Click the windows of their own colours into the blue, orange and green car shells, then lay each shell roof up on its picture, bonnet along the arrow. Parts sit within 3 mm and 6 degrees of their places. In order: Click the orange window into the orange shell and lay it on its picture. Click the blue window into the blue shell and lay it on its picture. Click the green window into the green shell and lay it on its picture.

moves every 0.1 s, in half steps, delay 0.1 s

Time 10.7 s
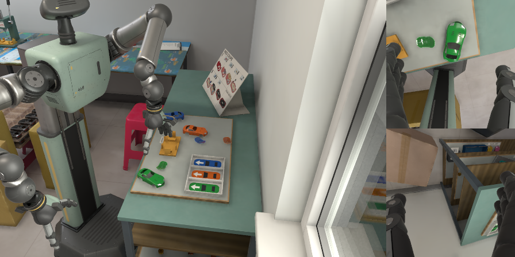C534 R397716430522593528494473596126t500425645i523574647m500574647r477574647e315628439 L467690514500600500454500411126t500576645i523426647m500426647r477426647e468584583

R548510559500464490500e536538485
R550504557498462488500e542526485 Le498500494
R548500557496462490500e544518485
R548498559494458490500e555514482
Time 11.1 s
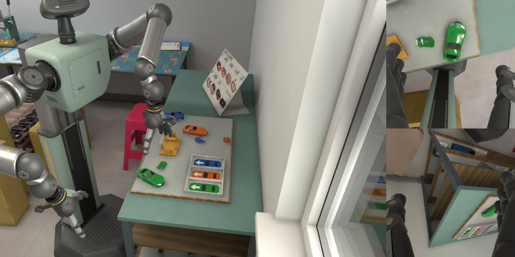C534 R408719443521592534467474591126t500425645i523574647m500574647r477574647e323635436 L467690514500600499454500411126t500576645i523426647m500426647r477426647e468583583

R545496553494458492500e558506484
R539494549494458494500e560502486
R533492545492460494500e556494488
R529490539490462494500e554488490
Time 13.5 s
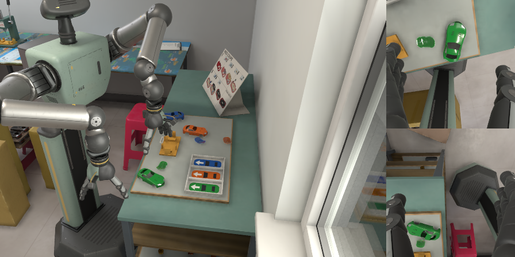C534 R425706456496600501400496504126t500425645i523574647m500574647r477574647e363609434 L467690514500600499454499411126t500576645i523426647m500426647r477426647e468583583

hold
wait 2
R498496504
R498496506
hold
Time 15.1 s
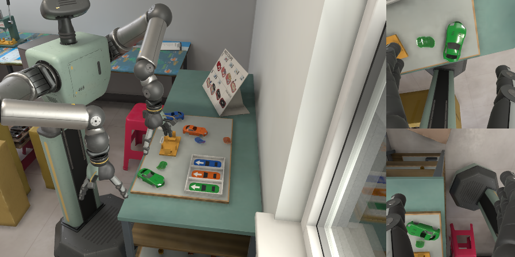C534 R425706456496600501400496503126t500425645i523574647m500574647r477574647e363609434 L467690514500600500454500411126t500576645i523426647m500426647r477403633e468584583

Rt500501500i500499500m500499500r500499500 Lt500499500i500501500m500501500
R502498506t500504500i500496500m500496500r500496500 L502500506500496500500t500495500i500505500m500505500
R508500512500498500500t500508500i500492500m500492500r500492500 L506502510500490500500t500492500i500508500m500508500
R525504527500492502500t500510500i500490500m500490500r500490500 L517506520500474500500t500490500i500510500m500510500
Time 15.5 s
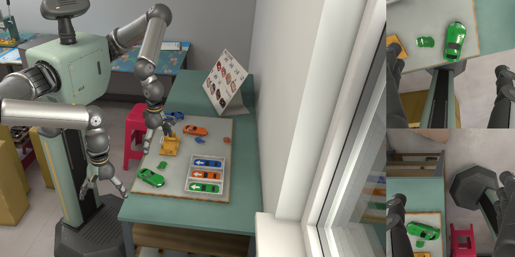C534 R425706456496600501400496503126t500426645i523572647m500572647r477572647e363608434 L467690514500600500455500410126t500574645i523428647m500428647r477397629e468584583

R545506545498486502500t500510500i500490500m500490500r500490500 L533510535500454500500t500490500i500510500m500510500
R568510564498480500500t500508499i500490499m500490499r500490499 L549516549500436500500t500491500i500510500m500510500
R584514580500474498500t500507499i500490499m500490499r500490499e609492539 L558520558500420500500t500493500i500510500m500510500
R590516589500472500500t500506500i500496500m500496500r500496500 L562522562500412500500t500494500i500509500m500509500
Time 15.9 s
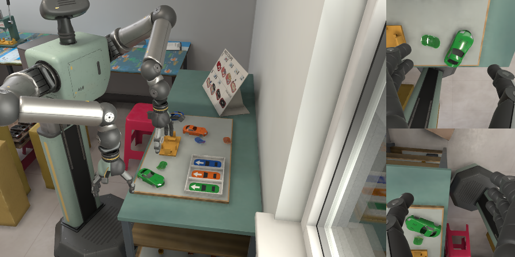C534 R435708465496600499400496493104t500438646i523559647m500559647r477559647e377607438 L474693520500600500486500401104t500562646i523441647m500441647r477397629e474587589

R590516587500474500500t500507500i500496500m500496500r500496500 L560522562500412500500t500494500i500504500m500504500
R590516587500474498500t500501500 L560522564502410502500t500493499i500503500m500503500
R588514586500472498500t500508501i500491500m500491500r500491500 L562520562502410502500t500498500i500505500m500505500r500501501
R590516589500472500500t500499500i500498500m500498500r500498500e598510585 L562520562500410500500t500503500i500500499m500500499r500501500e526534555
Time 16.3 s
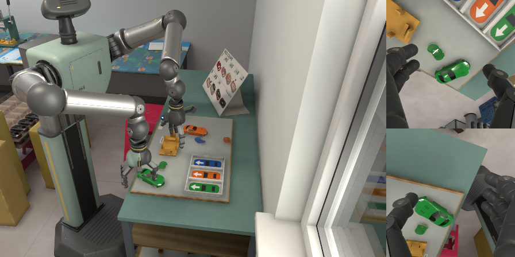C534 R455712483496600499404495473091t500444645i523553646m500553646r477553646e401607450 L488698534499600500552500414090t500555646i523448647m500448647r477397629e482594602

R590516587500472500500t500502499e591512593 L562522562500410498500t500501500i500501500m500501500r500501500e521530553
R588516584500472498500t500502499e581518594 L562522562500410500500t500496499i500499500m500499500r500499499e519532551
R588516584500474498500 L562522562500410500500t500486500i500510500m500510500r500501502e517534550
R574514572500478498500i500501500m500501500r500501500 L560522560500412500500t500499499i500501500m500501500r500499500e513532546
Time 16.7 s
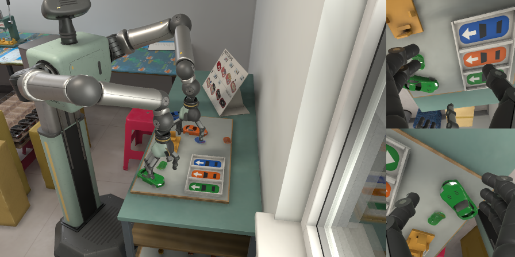C534 R476716502496600498412495453087t500446645i523550647m500550647r477550647e422610470 L503703547498600498595501468088t500555645i523450647m500450647r477398629e488601615

R558510558500482498500 L560522558500412500500t500500499i500498500m500498500
R537506535500488498500 L558520558500412500500t500503500
R518502516500492498500 L558520560500410498500t500501500
R504498504 L558520558500410498500i500499500m500499500
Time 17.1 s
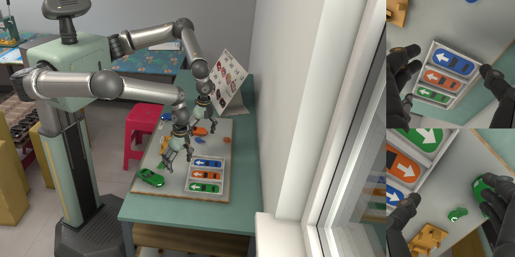C534 R490719516496600497420495441085t500447645i523551647m500551647r477551647e432614487 L517708561499600497594502535083t500551645i523451647m500451647r477398630e490609626

L560520556498412498500
L562522558498410498500e503530522
L560524560500410498500e504530512
L562528562500410498500e504534508
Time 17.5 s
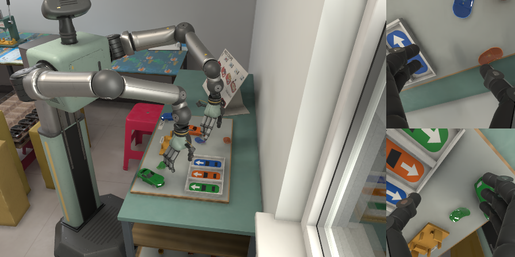C534 R491719516497600497420495440085t500448645i523551647m500551647r477551647e432614488 L531714574501600496550503586084t500552645i523450647m500450647r477398630e491616634

L562536560500414498500e504536504
L557542554500428496500
L549546547500444496500
L529534531500466498500
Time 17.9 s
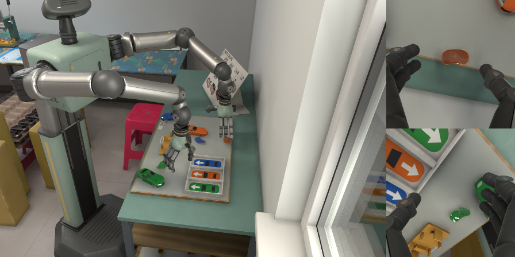C534 R491719516497600497420496440085t500448645i523551647m500551647r477551647e432614488 L546722587504600498488503599084t500552645i523450647m500450647r477398630e492623636

L514518516500482498500
R496498500 L502502502500494498500
L498498500
hold
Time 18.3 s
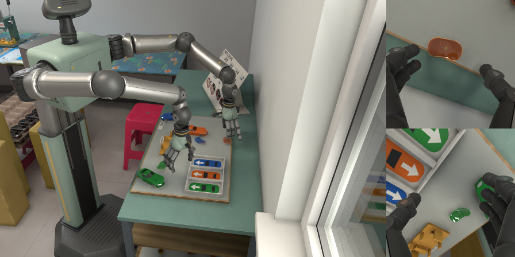C534 R491719516497600497420496440085t500448645i523551647m500551647r477551647e432614488 L550727592505600498471503596084t500552645i523450647m500450647r477398630e492627635

hold
hold
hold
R496498498 L494496498
R494498496 L492494498
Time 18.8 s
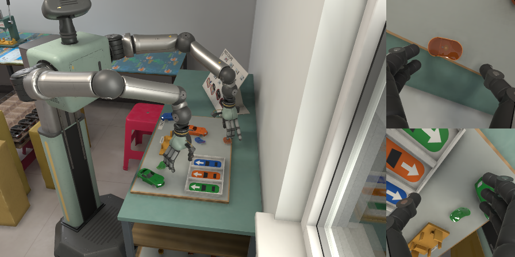C534 R491719516497600497420496440085t500448645i523551647m500551647r477551647e432614488 L550727592505600499472503596084t500552645i523450647m500450647r477398630e492628635

R494498496 L494494498
hold
hold
R498500498
L496500500t500498500i500502500m500502500
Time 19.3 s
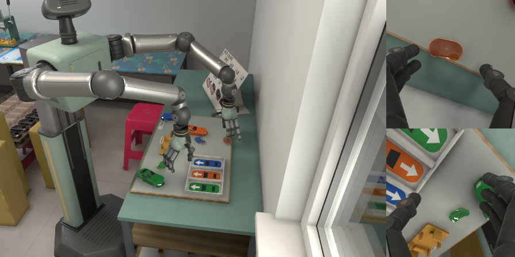C534 R490719516497600497420496440085t500448645i523551647m500551647r477551647e432614487 L550727591506600498472503596084t500552645i523450647m500450647r477398630e492627636

L498506496t500495500i500505500m500505500
R496498500 L500514492t500495500
L502526488i500505500m500505500
L502534486500498500500i500505500m500505500
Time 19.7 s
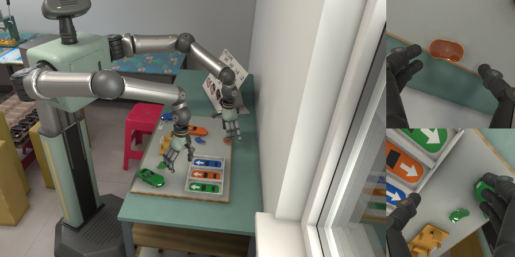C534 R490719516497600497420496440085t500448645i523551647m500551647r477551647e432614487 L550729591505600499471503596077t500548645i523454647m500454647r477398630e492628634

L500536492t500498500i500505500m500505500
L498530494t500498500i500505500m500505500
L498520498t500497500i500505500m500505500
L496510500t500496500i500505500m500505500
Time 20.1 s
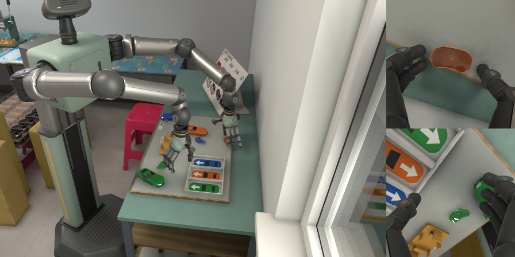C534 R490719516497600497420496440085t500448645i523551647m500551647r477551647e432614487 L551737589505600499471503596070t500546645i523459647m500459647r477398630e493633630

L496504500t500495500i500505500m500505500
Lt500495500i500505500m500505500
Lt500495500i500505500m500505500
Lt500495500i500505500m500505500
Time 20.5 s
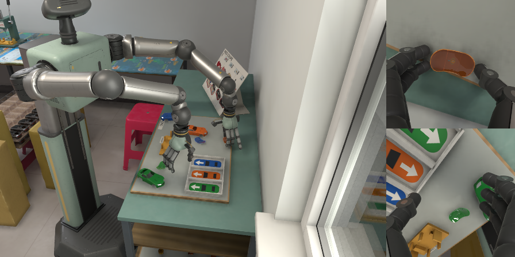C534 R490719516497600497420496440085t500448645i523551647m500551647r477551647e432614487 L551739589505600499471503596060t500542645i523464647m500465647r477398630e493635629

Lt500501500i500505500m500500499
L496496500t500501500i500505500
Li500505500
L496494500i500505500m500500501
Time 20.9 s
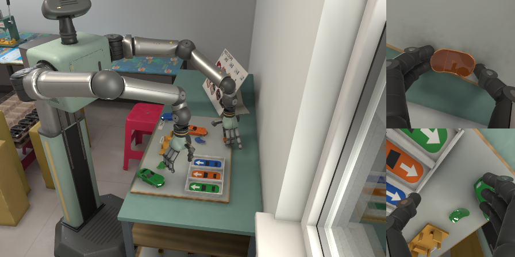C534 R490719516497600497420496440085t500448645i523551647m500551647r477551647e432614487 L551738589505600499471503596060t500542645i523470647m500465646r477398630e493635629

Lt500496499i500502499m500502500
Lt500494499m500503500r500502502
Lr500504504
Li500503500m500503500r500505504
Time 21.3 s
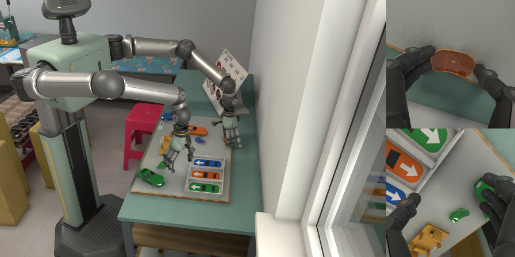C534 R490719516497600497420496440085t500448645i523551647m500551647r477551647e432614487 L551738589505600499471503596058t500541645i523470646m500466646r477399631e493634630

R496498498 Lt500496500r500504503
R488496492500502500500 L496492500r500504503
R477494481500506500500 L494482498i500504499r500504503
R451488457500514500500 L488456494r500505503
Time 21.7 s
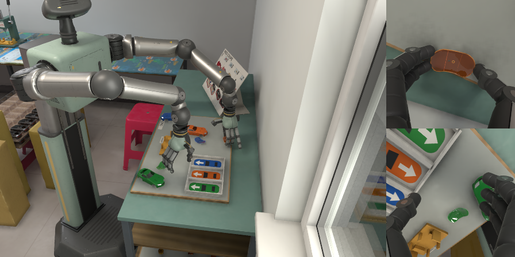C534 R489719515497600497420495441085t500448645i523551647m500551647r477551647e431614486 L551737589505600499471503596058t500541645i523470647m500466647r477405635e493634630

R426484434500522500500 L480430489
R414484422500526500500 L472404483r500503502e497448518
R418486426500524500500 L463388479500498500500e493438520
R443490450500518500500 L455386475498498500500e492436516
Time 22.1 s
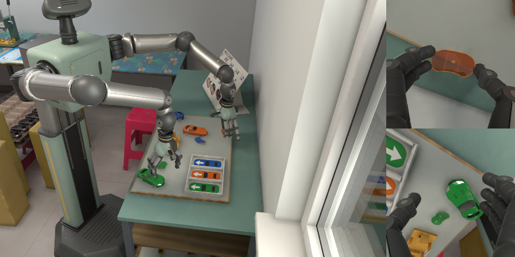C534 R474716500496600497411496454085t500448645i523551647m500551647r477551647e422611469 L547721586506600498471503596058t500541645i523471647m500466647r477409638e492626634

R469494475500510500500 L449388471498496500500e488428510
R486496492 L443394468498496502500e484420502
L439398464498496502500e480422497
L435396460498496500500e478426495
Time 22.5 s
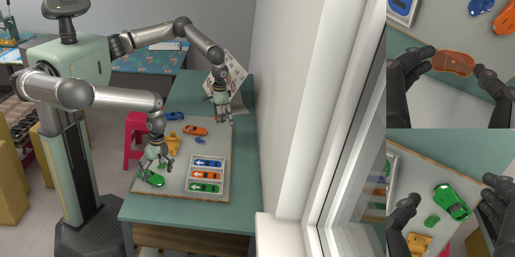C534 R468715495496600498408496460085t500448645i523551647m500551647r477551647e415609461 L535697579506600496468505595058t500541645i523471647m500466647r477410639e489610639

L433398460498496500500e474426491
L431398460496496500500e470426489
L433400460496494502500e466428485
L433398460496494502500e461422479
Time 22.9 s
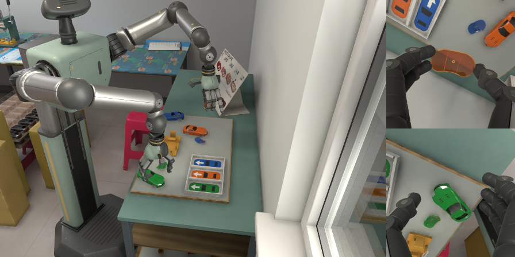C534 R468715495496600498408496460085t500448645i523551647m500551647r477551647e415609461 L521675570507600494465508593058t500541645i523471647m500466647r477410639e483593639

L433400462498496500500e457426479
L433400460498496500500e453428477
L433398458496496500500e451434475
L433398460496496500500e445434474
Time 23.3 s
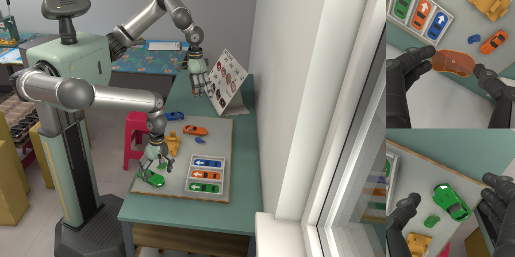C534 R468715495496600498408496460085t500448645i523551647m500551647r477551647e415609461 L507653562507599492462510592058t500541645i523471647m500466647r477410639e473576636

L433398462496496500500e445442472
L435398460496496500500e449452469
L437406462498496502500e443450466
L447420468498496502500e445454468
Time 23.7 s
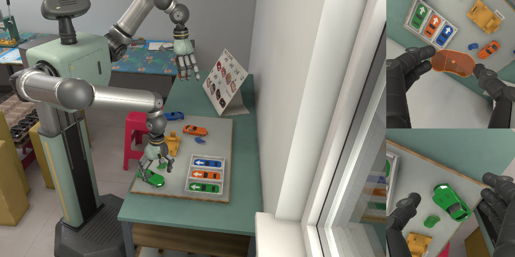C534 R468715495496600498408496460085t500448645i523551647m500551647r477551647e415610461 L492630553508599489459513590058t500541645i523471647m500466647r477410639e460563632

L457434475498496500500e459470475
L472460485e479486481
L488480494e490494488
L496492500
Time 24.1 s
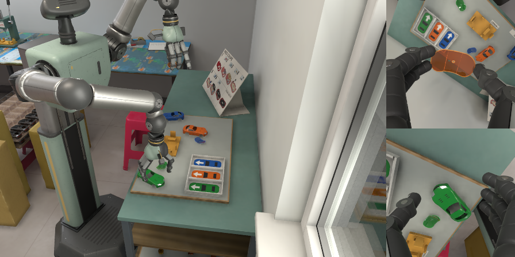C534 R468715495496600498408496460085t500448645i523551647m500551647r477551647e415609461 L484618548508599489457514589058t500541645i523471647m500466647r477410639e450556627

L498498502
hold
hold
R498498500
hold
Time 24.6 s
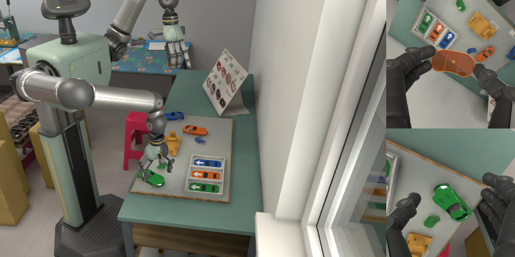C534 R468715495496600498408496460085t500448645i523551647m500551647r477551647e415609461 L484618548508599489457514589058t500541645i523471647m500466647r477410639e450555627

L498500502
R500498502
L498500502
hold
hold
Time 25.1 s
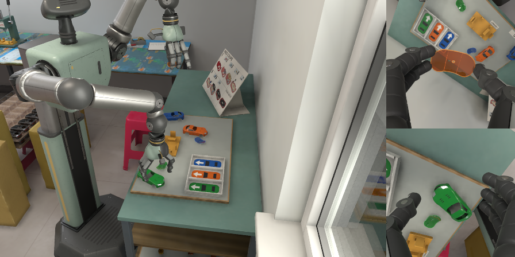C534 R468715495496600498408496460085t500448645i523551647m500551647r477551647e415609461 L484618548508599489457514589058t500541645i523471647m500466647r477410639e450555627

hold
B500500506
B501499517
B501499530
B501499541
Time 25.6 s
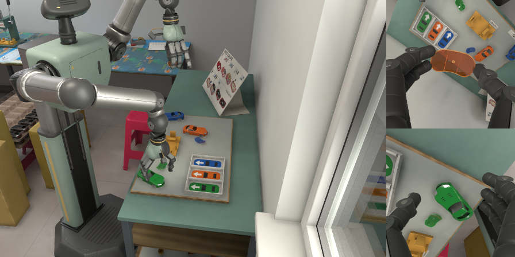C534 R470715497496600498409496458085t500448645i523551647m500551647r477551647e417609462 L485618550508599489455513588058t500541645i523471647m500466647r477410639e449555629

B501499551
B502498560
B502498566
B502499571
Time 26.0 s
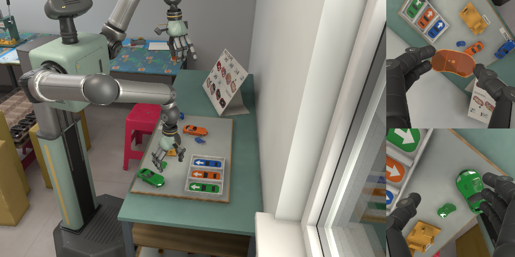C534 R481715514497600497417496445085t500448645i523551647m500551647r477551647e435609471 L488618568510599490442513581058t500541645i523471647m500466647r477410639e440555640

B502499575
B502498575
B502498577
B502498571
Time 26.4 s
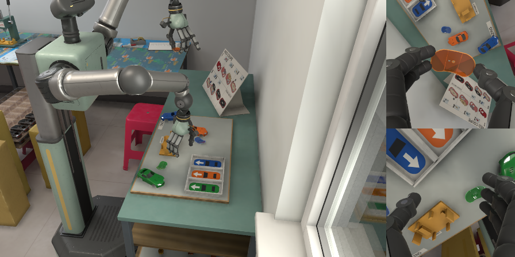C534 R493715541497600496431496427085t500448645i523551647m500551647r477551647e458609489 L488618596512599493426514565058t500541645i523471647m500466647r477410639e425555655

B501498568
B501499561
B501499553
B501499541
